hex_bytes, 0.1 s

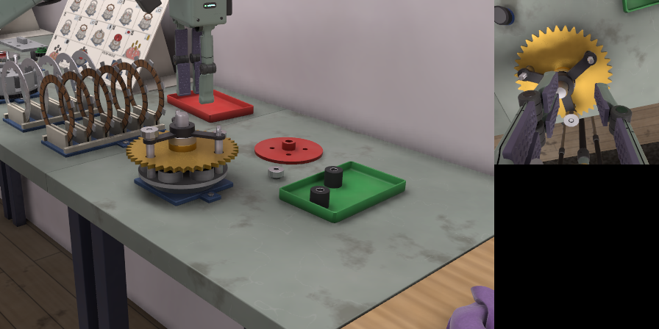R -66 256 929, 1 100 0, 46 0 -89, 39. Base. Camera 417, 1 38 93, 100 -1 0

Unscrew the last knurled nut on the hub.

73A82E7EF804809AB7ABF800800800
